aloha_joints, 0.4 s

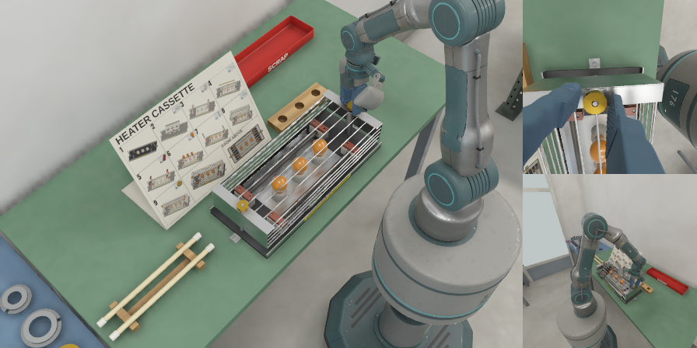R joints 15 13 126 0 48 -87, 398 -99 130, -12 3 -99, -95 30 12, 38. Torso joints 173. Base. Camera -171 858 1347, 41 -41 -82, -72 -69 -2
[0.262, 0.235, 2.192, -0.005, 0.833, -1.520, 0.42, 0.173, 0.000, 0.000, 0.000]

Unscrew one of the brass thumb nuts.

[0.291, 0.224, 2.208, 0.145, 0.775, -0.676, 0.42, 0.173, 0.000, 0.000, 0.000]
